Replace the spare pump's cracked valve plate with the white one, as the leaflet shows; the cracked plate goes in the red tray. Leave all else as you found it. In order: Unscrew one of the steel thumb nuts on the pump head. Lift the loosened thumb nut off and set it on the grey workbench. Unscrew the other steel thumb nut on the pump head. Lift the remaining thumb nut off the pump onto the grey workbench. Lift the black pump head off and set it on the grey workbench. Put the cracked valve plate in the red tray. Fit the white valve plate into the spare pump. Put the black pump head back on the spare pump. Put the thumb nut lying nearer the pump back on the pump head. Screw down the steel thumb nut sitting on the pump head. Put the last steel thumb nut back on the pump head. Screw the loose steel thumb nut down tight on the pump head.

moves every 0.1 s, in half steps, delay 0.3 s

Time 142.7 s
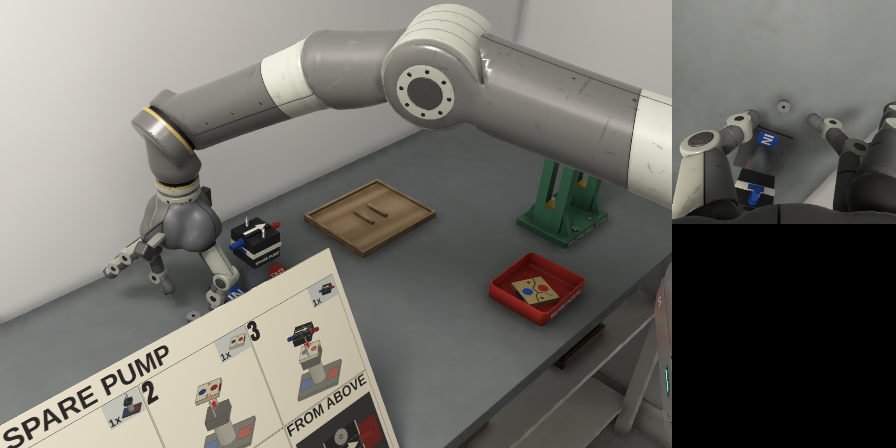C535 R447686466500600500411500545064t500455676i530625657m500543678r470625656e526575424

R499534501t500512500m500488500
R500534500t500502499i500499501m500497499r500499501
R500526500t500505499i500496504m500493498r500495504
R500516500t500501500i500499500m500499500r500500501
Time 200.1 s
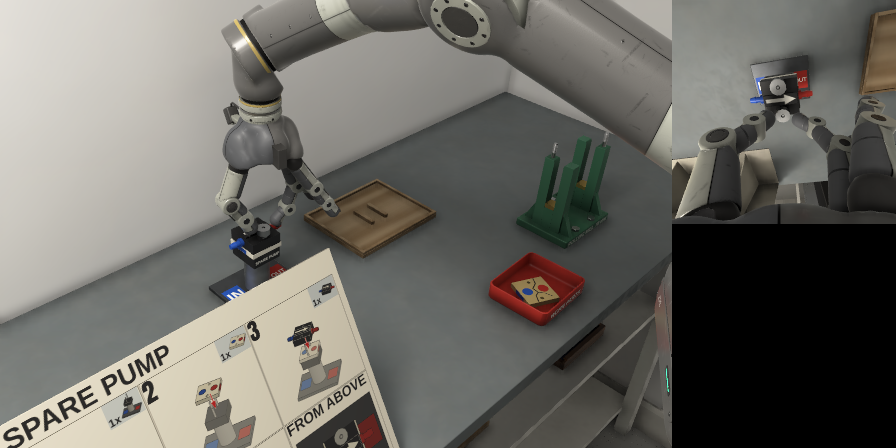C535 R475663484500600500573500569023t500475676i530605672m500521678r470608670e534551418

R500498500500392500500i500509493r500510492
R500500500500392500500i500509493r500508494
R500500500500394500500
R499500499500394500500i500504496
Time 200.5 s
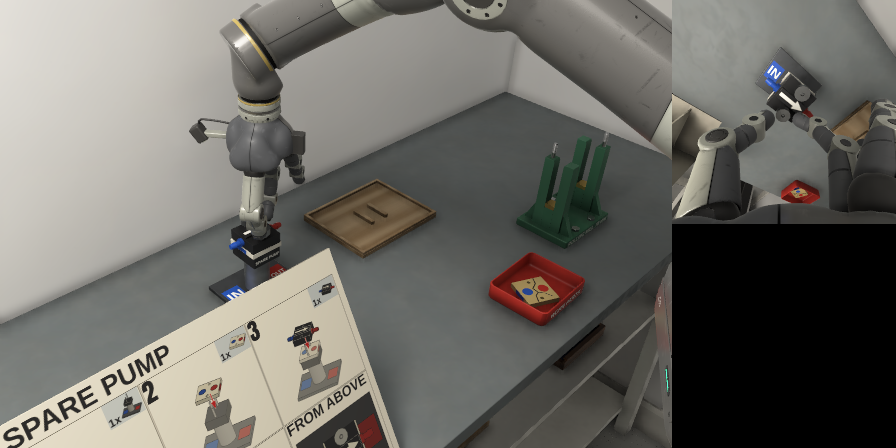C535 R474663484500600500498500600024t500475676i530618663m500522678r470621660e538548424

R499500499500392500500
R500500500500392500500i500504496r500502498
R500500500501392499500i500503497r500502498
R501500499501394499500
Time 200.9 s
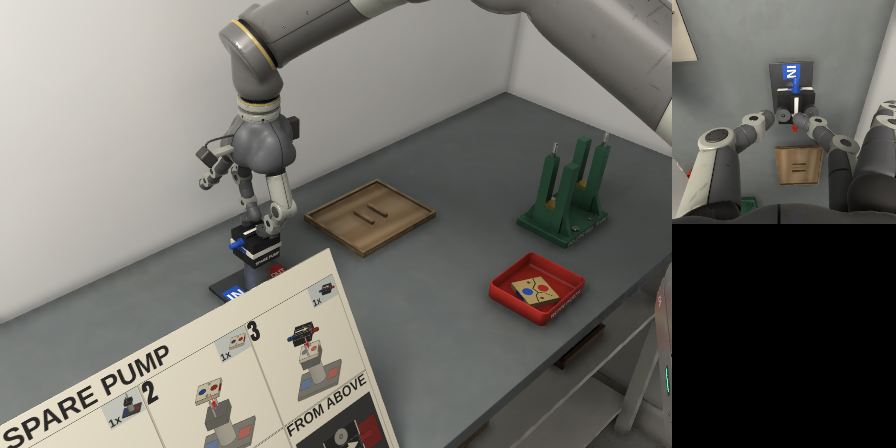C535 R474663484500600500425500566024t500475676i530621660m500522678r470623659e543547430

R500500497500394500500
R500500500499392499500i500503497
R500500500499392499500r500503497
R501500499500392500500i500503497
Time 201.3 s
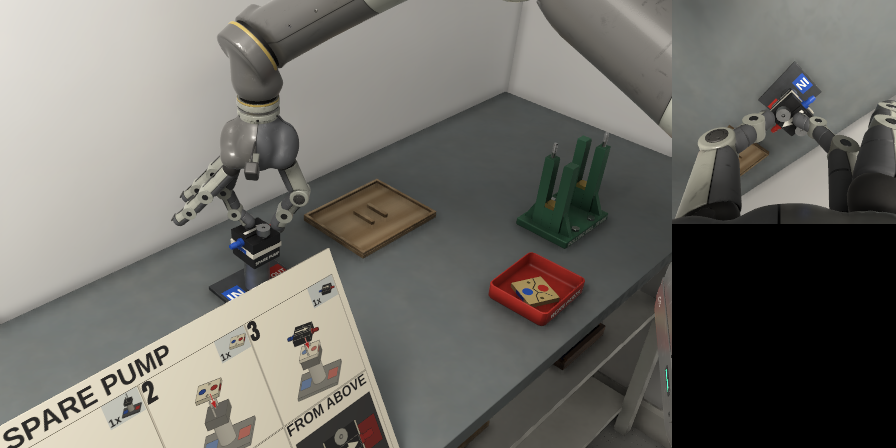C535 R474663484500600500401500488024t500475676i530620661m500522678r470623659e547546436

R501502499500394500500i500503497
R501504499500394500500
R500508500500394500500i500506495
R501508501500398500500
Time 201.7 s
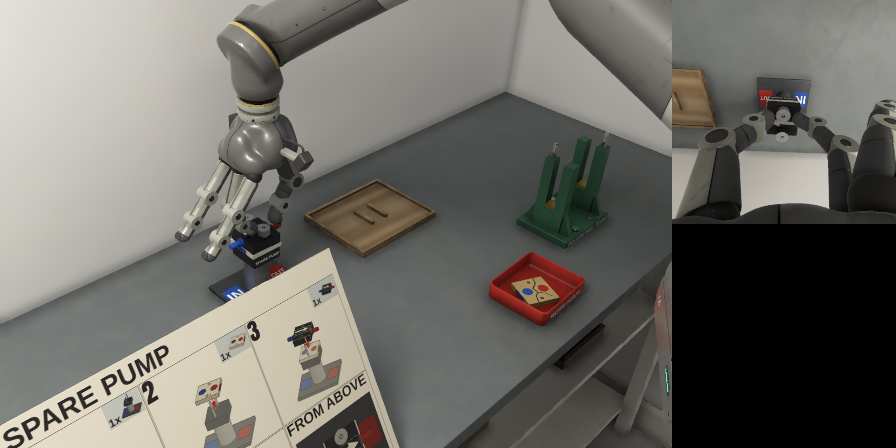C535 R474663484500600500442500418024t500475676i530619662m500522678r470623659e550547442

R501506501500430500500i500505496
R500502500500472500500i500503497
hold
hold
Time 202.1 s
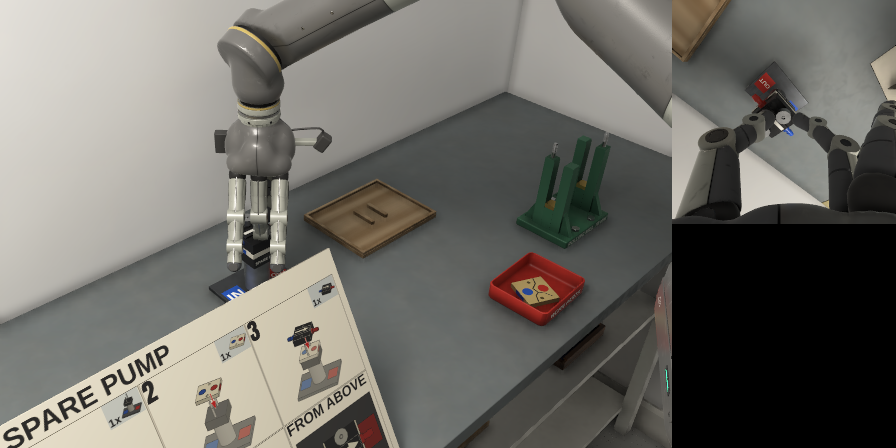C535 R474665484500600500509500400024t500475676i530623658m500522678r470623659e553549446

R501500499t500502500m500499500r500502498
Rt500506500m500496500
R500500500500500500500
Rt500506500m500496500
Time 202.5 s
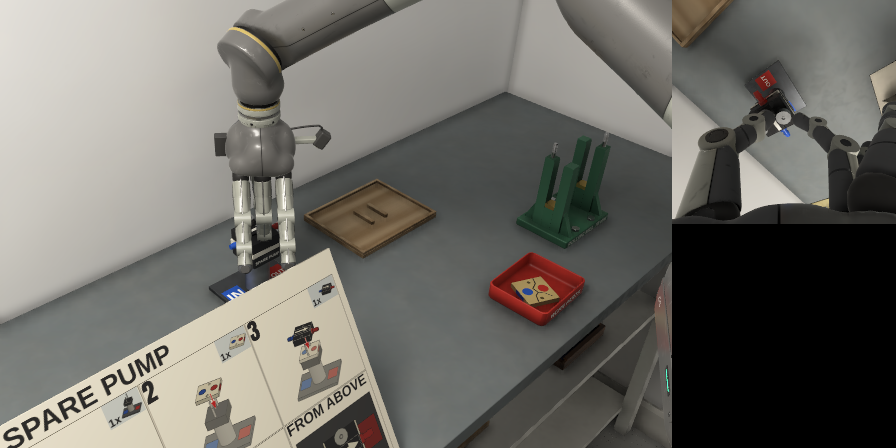C535 R474665484500600500511500401024t500475676i530624657m500522678r470622659e553549446

Rt500501499m500499500
Rt500504498i500498501m500495498r500502498
Rt500506497i500493506m500491496r500499501
Rt500508497i500493506m500490496r500494505
Ri500492506r500492506
R499500499500532500500i500492506r500491507
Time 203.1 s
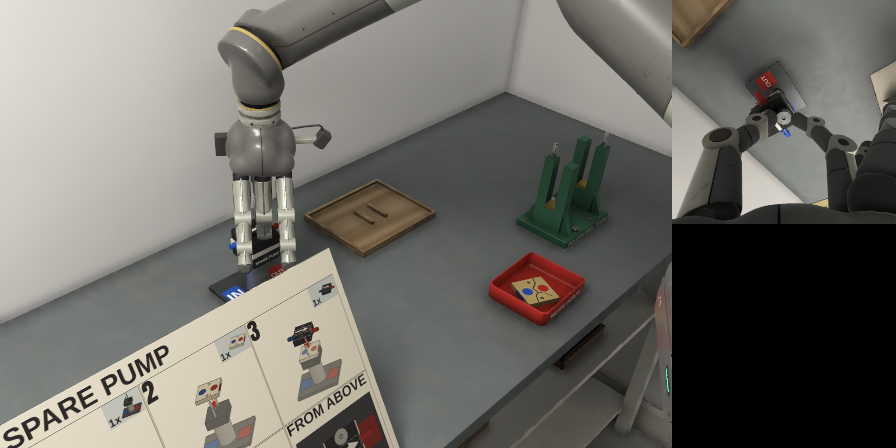C535 R474665484500600500511500401017t500479676i530623658m500519678r470621660e553549446

R499500499500574500500i500492506r500493505
R499500499500596500500i500492505r500494504
R500500500500602500500t500505498i500492505m500496499r500498501
R500500500500604500500i500493504
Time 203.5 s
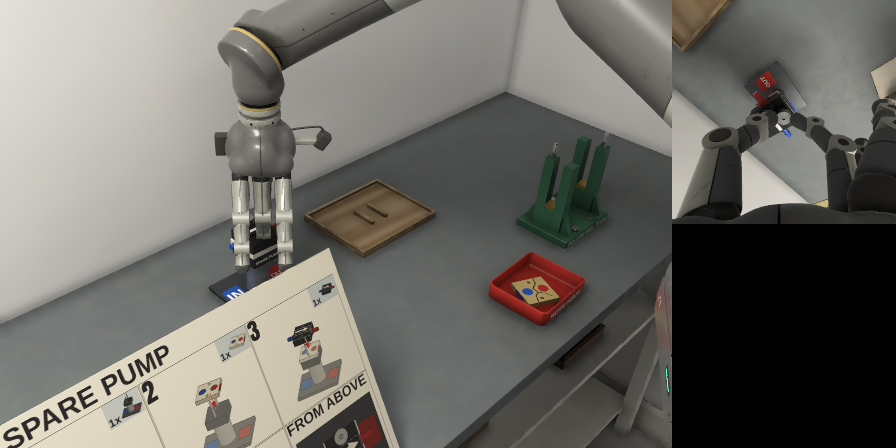C535 R474665484500600500493500400014t500480676i530614665m500517677r470613667e552549445

R500502500500606500500t500504499r500500499
R500502500500608500500
R500500500500608500500i500501500r500498501
R500502500500608500500r500497502
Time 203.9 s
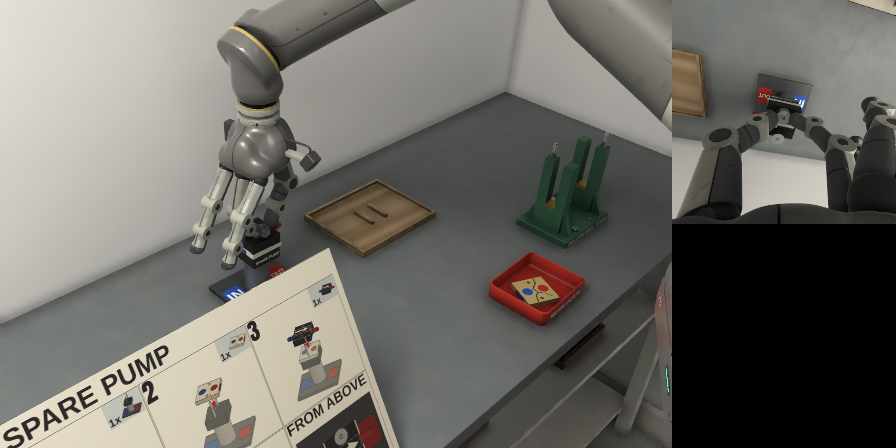C535 R474665484500600500424500435014t500480675i530605671m500517677r470609669e548548440

R500502500500608500500
R499502501500606500500
R499502501500606500500
R501502501500608500500t500504499i500501499m500495499r500501500
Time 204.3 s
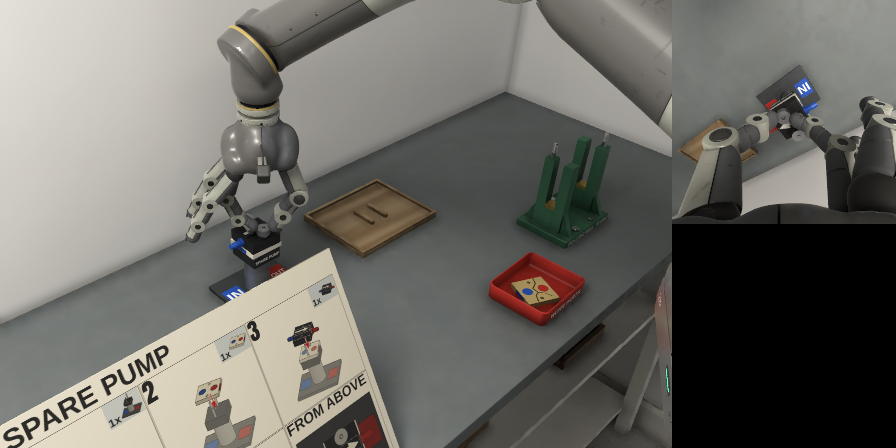C535 R474665484500600500401500513014t500480675i530605671m500517677r470606670e544547434

R501502501501608501500
R501502501501608501500
R501502501500608500500r500501499
R501502501500606500500r500502498
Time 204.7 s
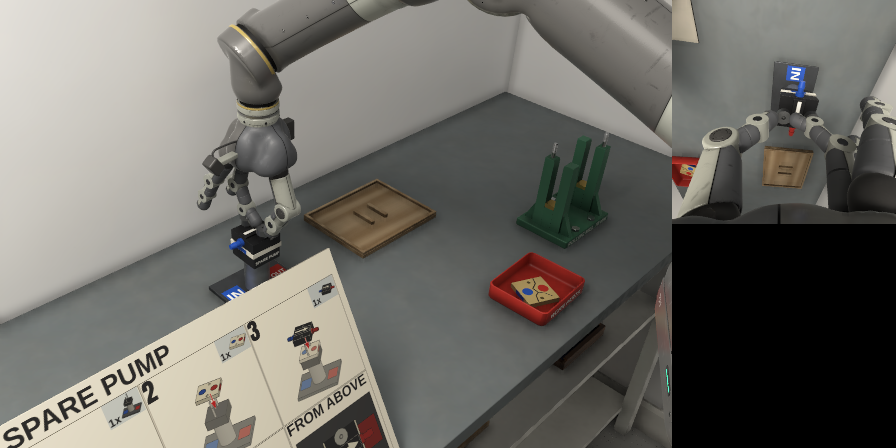C535 R474665484500600500443500582014t500480675i530606671m500517677r470606671e540548428

R501502501500606500500
R503502500500608500500r500499500
R503502500500608500500
R503502500500608500500
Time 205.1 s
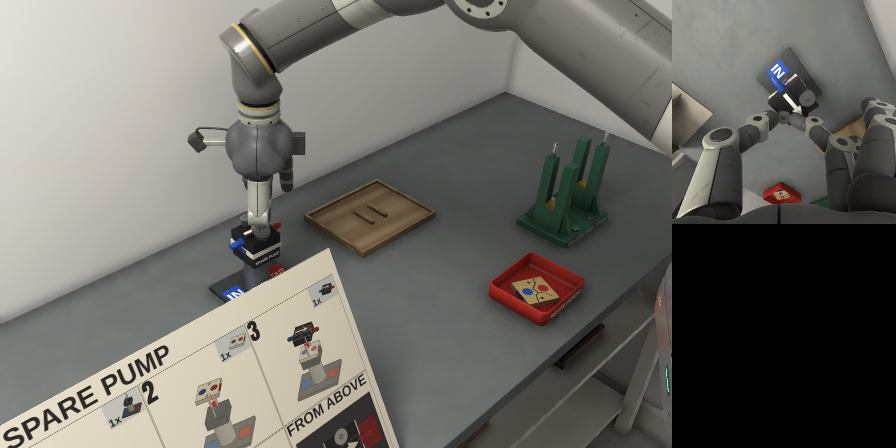C535 R474665484500600500522500598013t500480676i530606670m500517677r470607670e536550422

R501502499500608500500
R500502500500608500500
R501502499500606500500
R501502499500582500500
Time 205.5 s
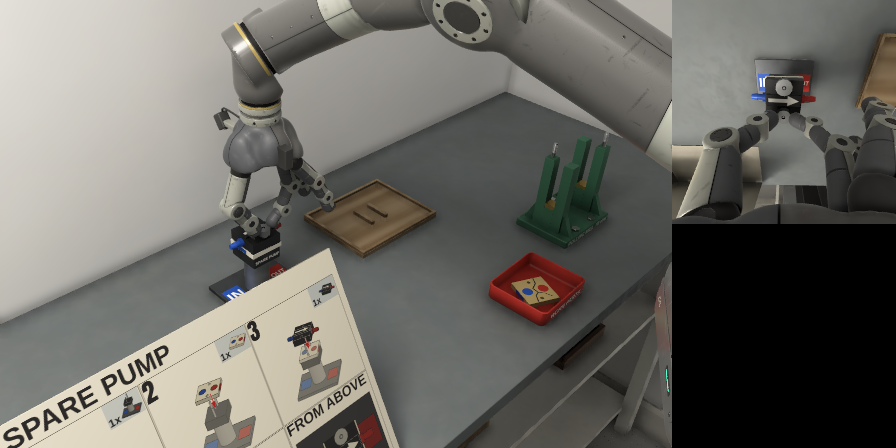C535 R474665484500600500587500549013t500480676i530606670m500517677r470606670e532553415

R500502500500538500500
Rt500505498m500495498
hold
hold
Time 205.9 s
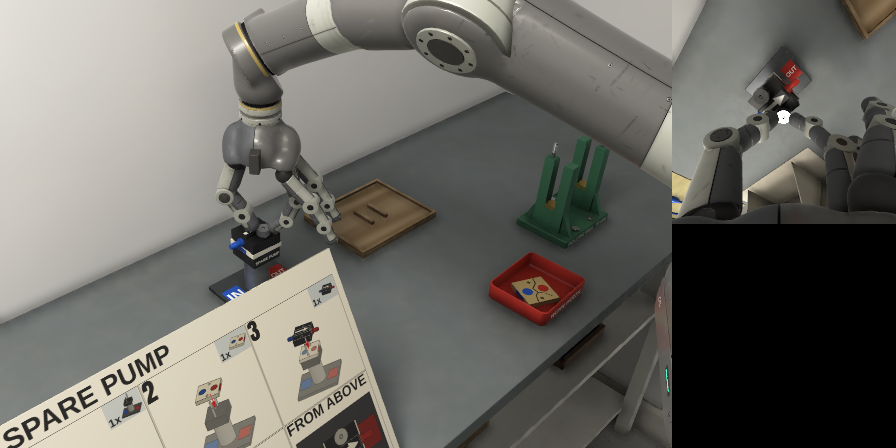C535 R474665484499600500598501483013t500480676i530606670m500517677r470606670e529556411

R501500501t500502499m500497499
R501498501500492500500t500499500m500500501
R501498501501454499500t500498500m500502500
R501496501501414499500t500497500m500503500
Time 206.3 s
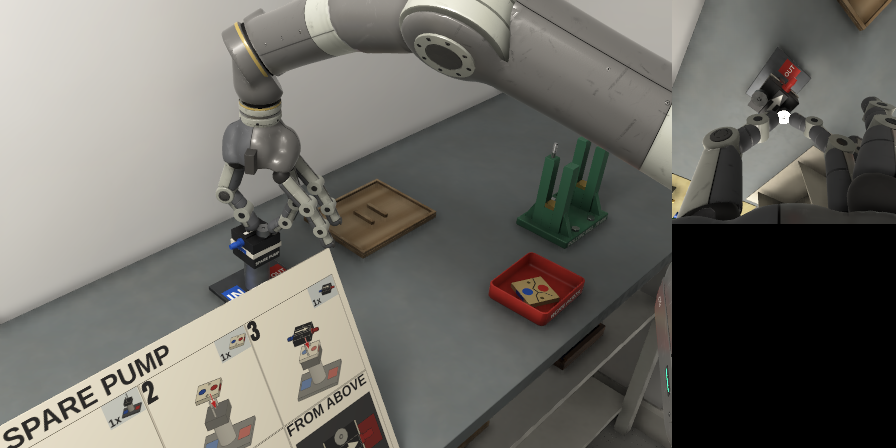C535 R474665484499600500598501482012t500481675i530606670m500517677r470606670e529556411

R500494500500396500500t500497500m500504500
R500492500499392499500m500503500
R499494501499390499500t500498500i500507495r500508495
R499498501500392500500t500498500i500513491m500501500r500512492
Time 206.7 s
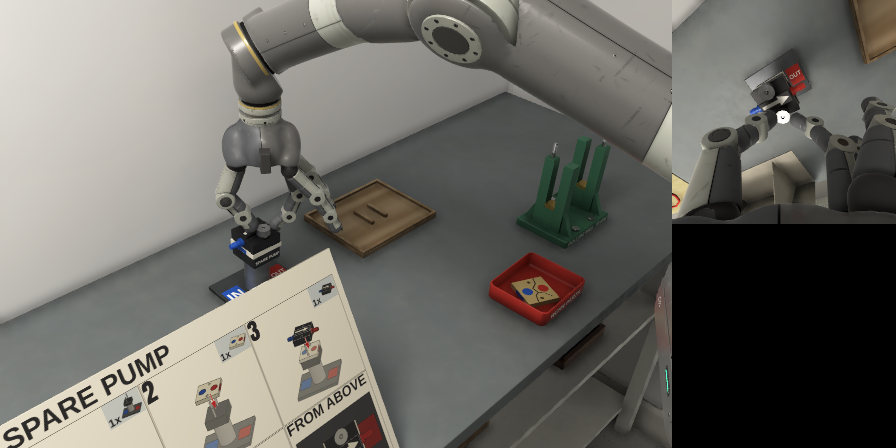C535 R475664484500600500593500536018t500478676i530606670m500519677r470606670e532553415

R500500500500392500500i500514490m500501500r500513491
R499498499500392500500i500511492r500511492
R500500500500394500500i500506495r500507494
R500500500500394500500i500503497r500504496
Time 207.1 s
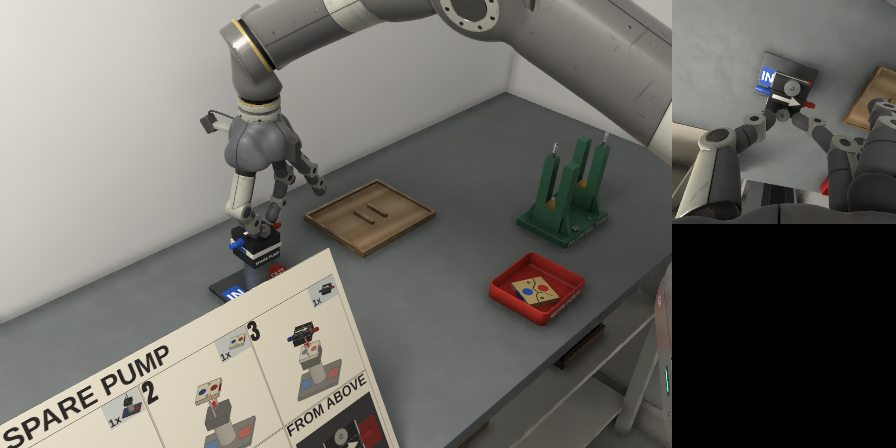C535 R474663484500600500535500594022t500476676i530617663m500521677r470616664e536549421

R500500500499394499500i500501499
R500500500499392499500i500503497r500503497
R499500499500392500500i500503497m500501500r500503497
R499498499500394500500i500505496r500503497
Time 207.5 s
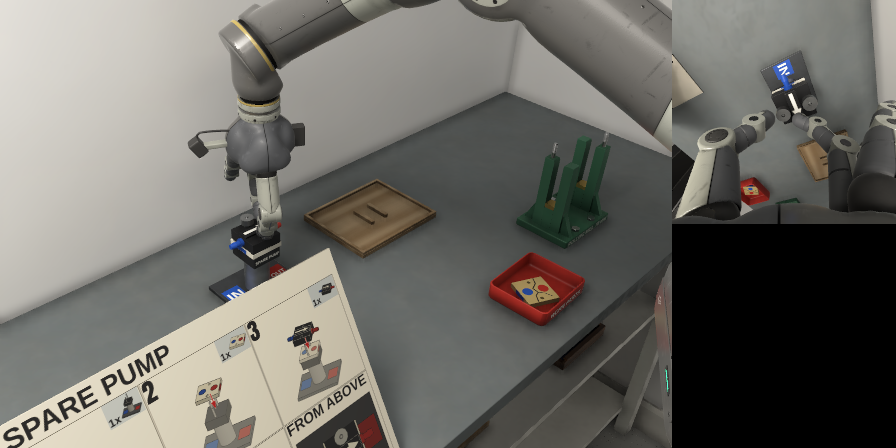C535 R474663484500600500454500589023t500475676i530620661m500522677r470619662e540547428

R500500500500394500500i500503497
R500500500500392500500r500503497
R500500500500392500500i500504496r500503497
R501500499500394500500i500503497r500504497
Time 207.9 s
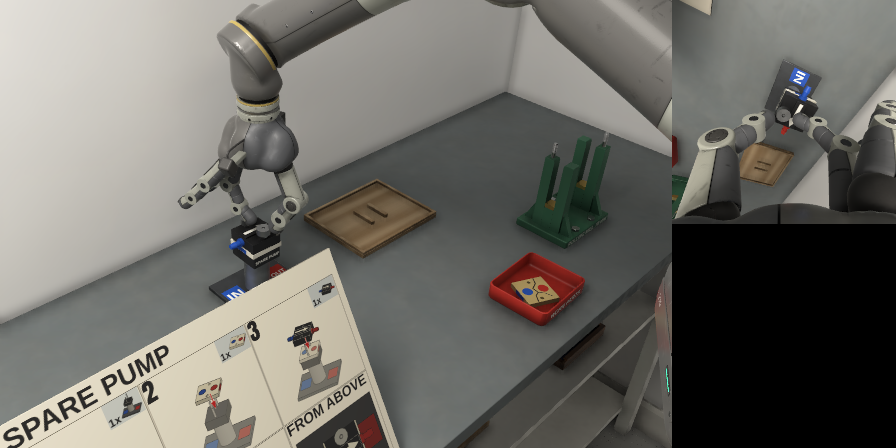C535 R474663484500600500403500525024t500475676i530621660m500522678r470617663e545546434

R501500499499394499500r500505496
R501500499499392499500
R500504500500392500500i500503497r500505496
R501506499500394500500r500505495
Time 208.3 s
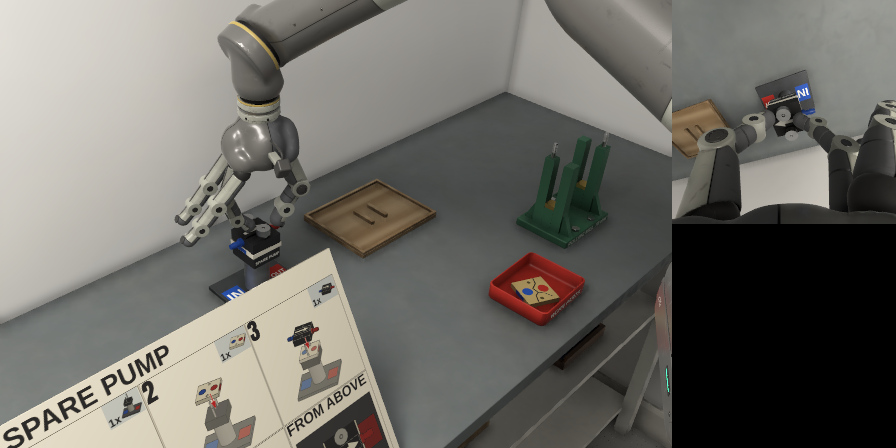C535 R474663484500600500416500445024t500475676i530620661m500522678r470618663e549547439

R501508499500396500500i500503497r500504496
R500508500500402500500i500503497
R500504500500436500500i500503497
hold
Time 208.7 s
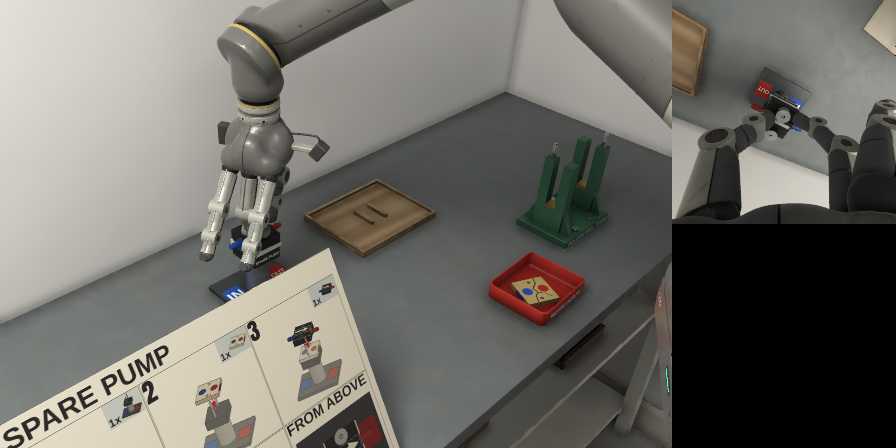C535 R474664483500600500483500401024t500475676i530618663m500522678r470623658e552548445

R500500497500498500500i500505496
hold
Rt500503500i500509492m500498500
Rt500504500m500496500
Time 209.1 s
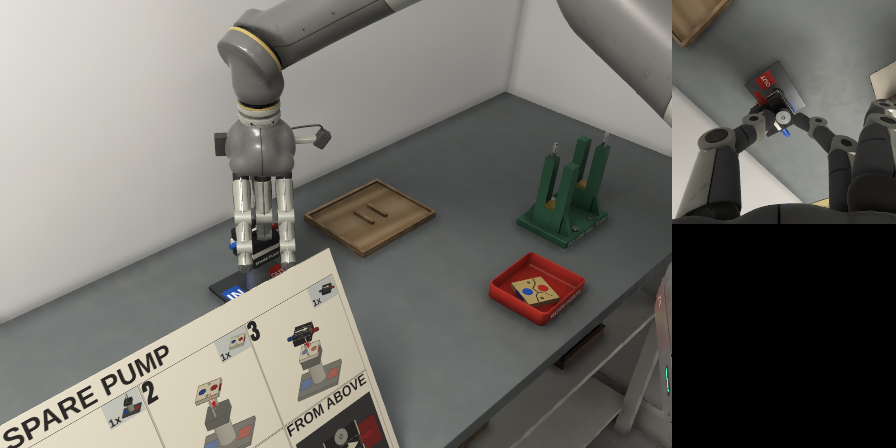C535 R474665483500600500512500401024t500475676i530616664m500522678r470625657e553549446

R500500500t500504500i500504496
Rt500499500m500496500
Rt500499500m500496500
Rt500501500m500501500
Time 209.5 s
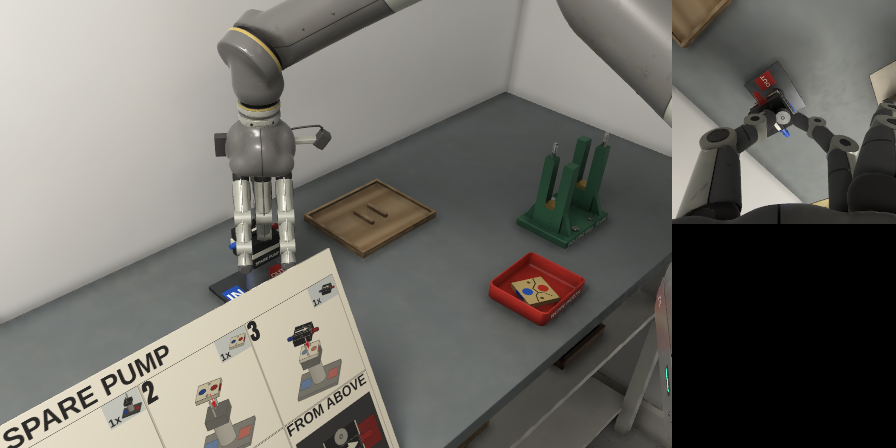C535 R474665484500600500512500401018t500478676i530621660m500520678r470625657e553549446

Rt500504499i500503497m500497499r500498502
Rt500507498i500499500m500493497r500494506
R500500500500504500500t500505499i500496503m500494498r500493506
R500500500500540500500t500505499i500497503m500494498r500492506
R500500500500580500500r500492506
R500500500500600500500i500501499r500492506
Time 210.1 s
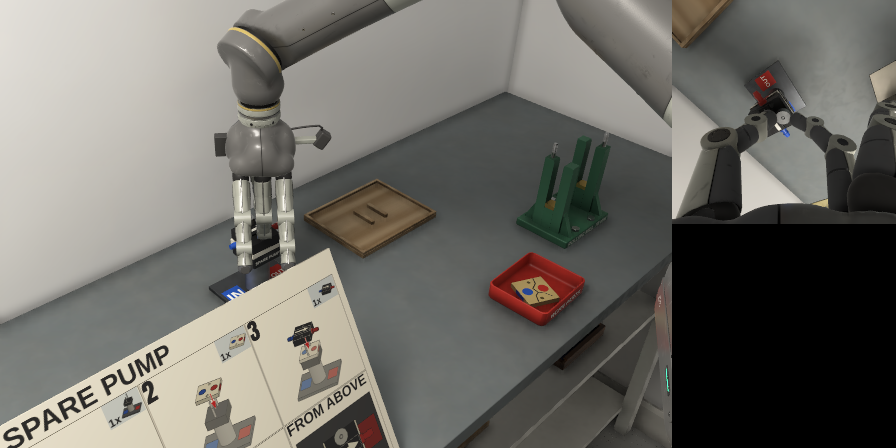C535 R474665484500600500511500401015t500479676i530617663m500518677r470622660e553549446

R500502500500606500500r500492505
R500502500500608500500i500498501
R500500500500608500500t500504499i500497502r500496502
R499502501500608500500i500496503m500495499r500498501
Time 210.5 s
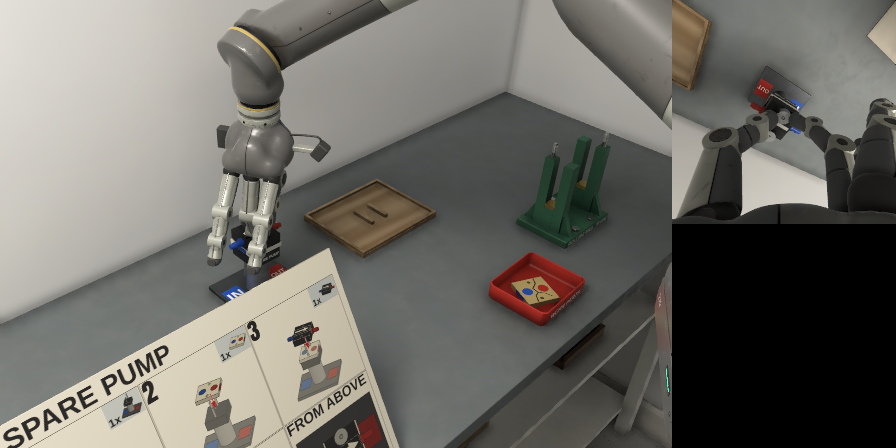C535 R474665484500600500452500412013t500480676i530614666m500517677r470612667e550548442

R499502501500608500500i500496503
R500502500500608500500
R501502501500608500500i500499500m500494498
R501502501500608500500
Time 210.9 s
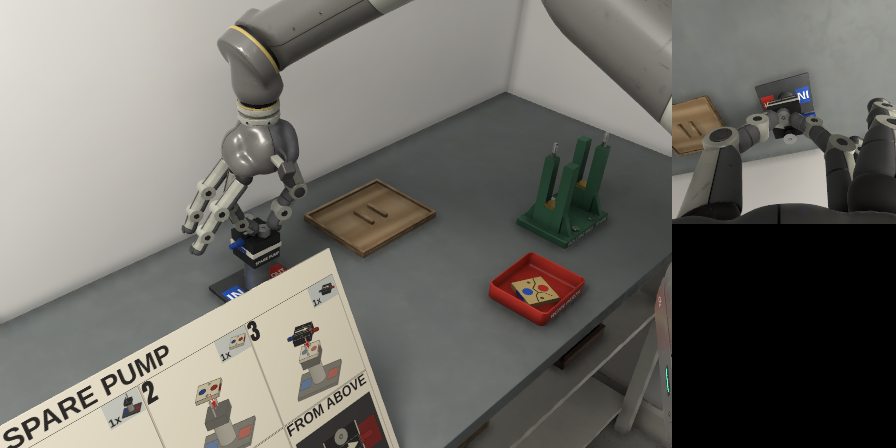C535 R474665484500600500403500477013t500480676i530611668m500517677r470607670e546547437

R501502501500608500500
R501502501500606500500i500497502
R501502501500606500500
R501502501500608500500
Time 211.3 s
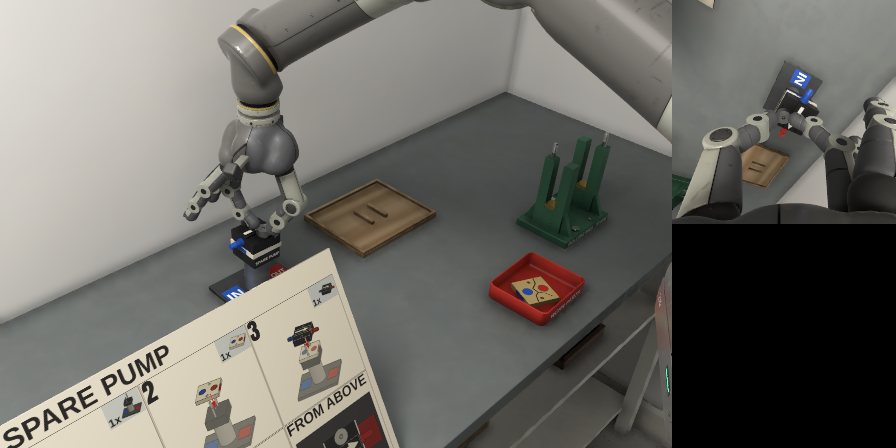C535 R474665484500600500418500557013t500481676i530609669m500516677r470606670e542548431

R501502501500608500500
R503502500500608500500
R503502500500608500500
R501502499500606500500
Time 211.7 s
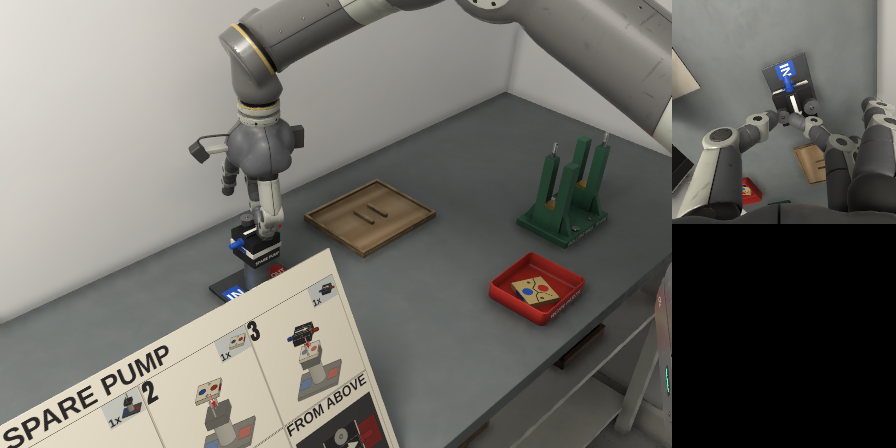C535 R474665484500600500487500599012t500480676i530606671m500516677r470606670e538549425

R501502499500606500500
R501502499500608500500
R501502499500608500500
R501502499500608500500
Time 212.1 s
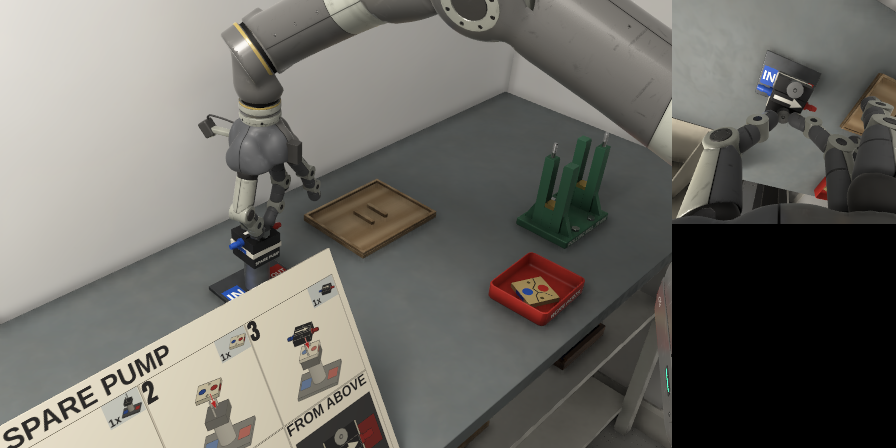C535 R474665484500600500565500576012t500480676i530606671m500516677r470606670e534551418

R501502499500604500500
R500502500500570500500
R500502500500526497500
hold
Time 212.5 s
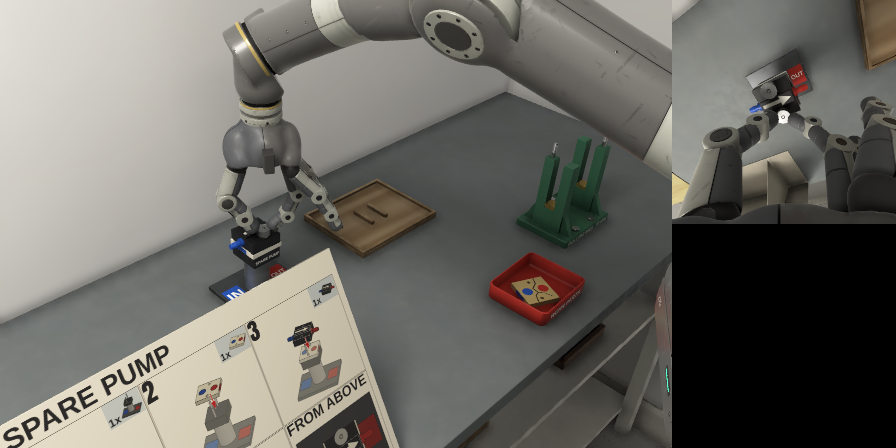C535 R475665484499600500600501503011t500480676i530606671m500515677r470606670e529555412

Rt500505498m500496499
Rt500504498m500497499
Rt500502500m500499500
R500500500500496500500t500499500m500501500
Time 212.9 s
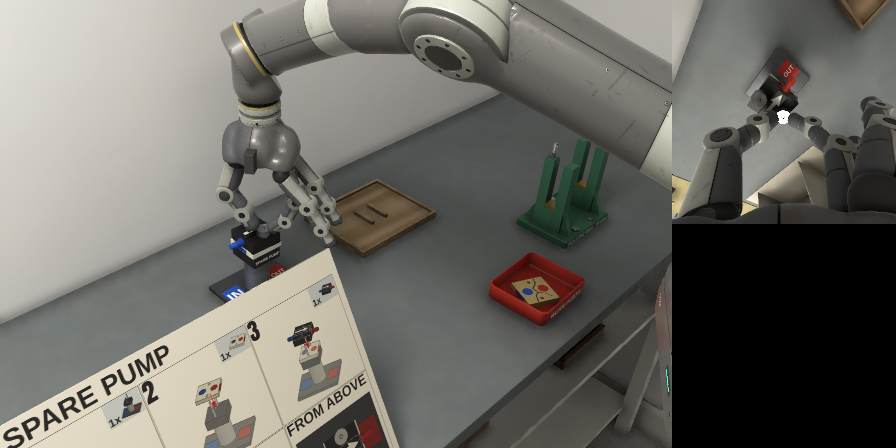C535 R474665484500600500598500482011t500481675i530606671m500515677r470606670e528556411

R500498500500462500500t500497500m500502500
R501496501500418500500t500496500m500503500
R501494501500398500500
R500492500499392501500
R499496501500392500500i500509494m500502500r500509494
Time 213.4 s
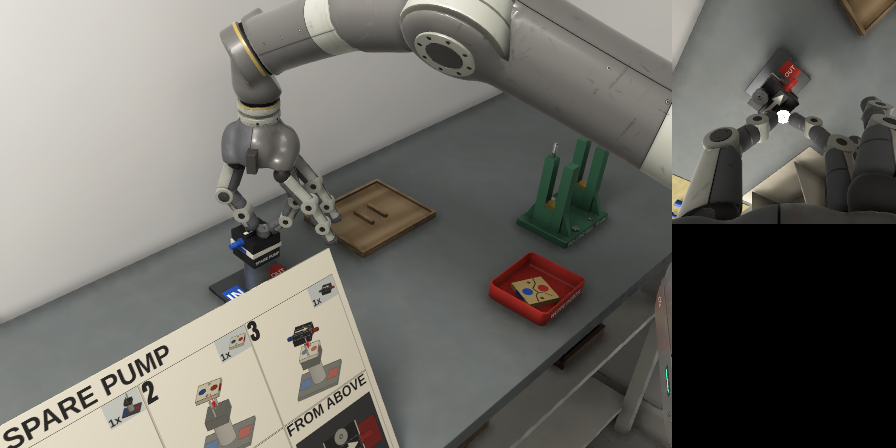C535 R474664484500600500600500503014t500479675i530606671m500517677r470606670e530554413

R500498503500392500500t500499500i500514490m500503500r500512492
R499500501500392500500i500514490m500503501r500513491
R500498500500394500500i500510492r500510493
R499498499500394500500i500506495r500507495
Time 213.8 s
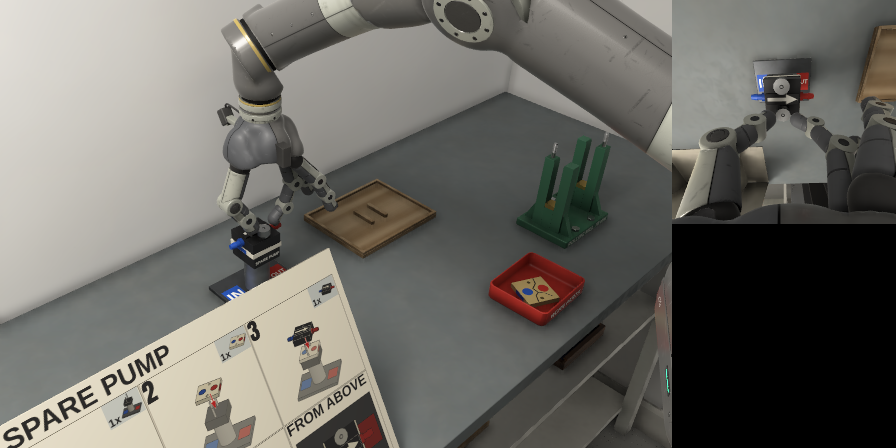C535 R475663484500600500565500576019t500477676i530610668m500519677r470610668e535550420

R499500499500392500500i500503497
R500500500500392500500i500504496r500501498
R500500500500392500500r500502498
R500500500499394499500i500504496
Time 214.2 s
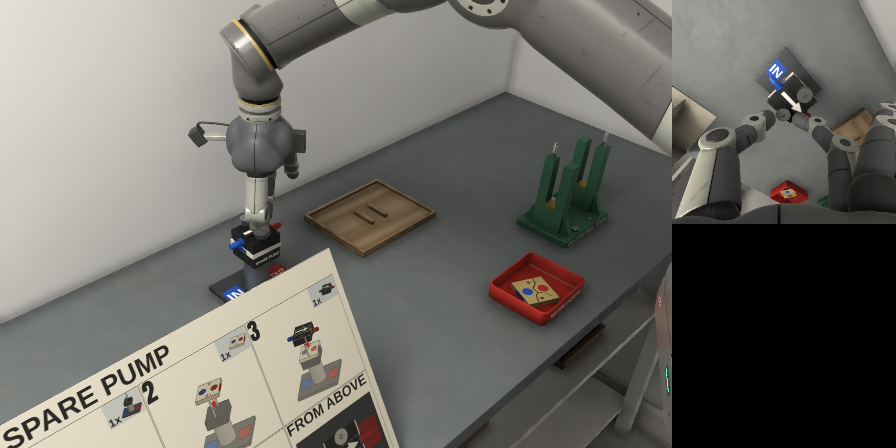C535 R474663484500600500488500599022t500476676i530621660m500522678r470624658e539547426

R499500499499394499500i500503497r500505496
R499500499500394500500
R500498500500392500500r500502498
R501498499500392500500i500503497
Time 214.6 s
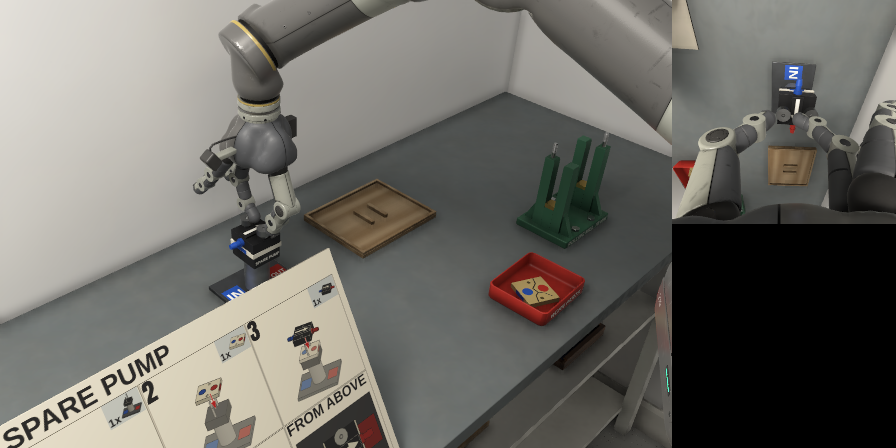C535 R474663484500600500418500557022t500476676i530621660m500522678r470622659e544547432

R500500500500392500500
R500500500500394500500
R501500499500394500500i500503497
R501504499500394500500
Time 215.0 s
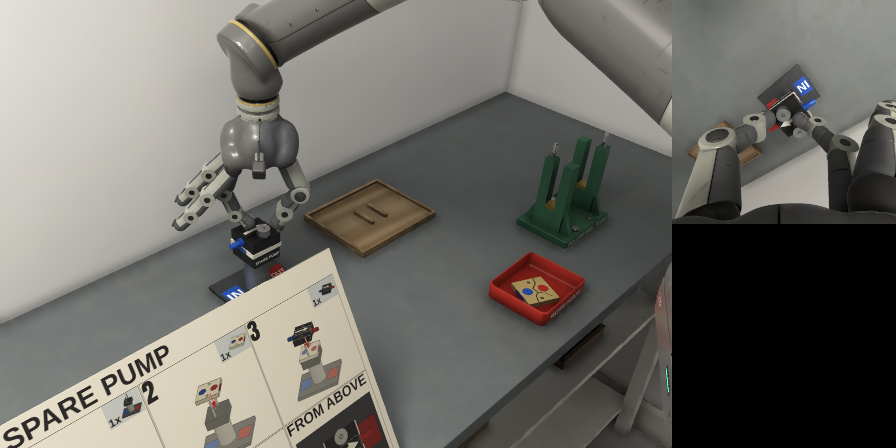C535 R474663484500600500403500477022t500476676i530620661m500522678r470625657e548547438

R501506499500394500500i500503497
R501508499500394500500i500503497
R500508500500398500500i500503497
R500506500500430500500
